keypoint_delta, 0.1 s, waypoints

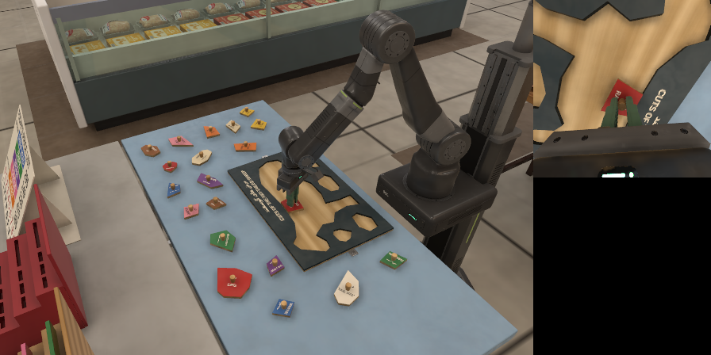R 71 913 986, 1 100 0, -57 0 -82, 13. Base. Camera 945, -1 64 77, 100 1 0

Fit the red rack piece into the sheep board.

R500502499492501490508501512 B500499499
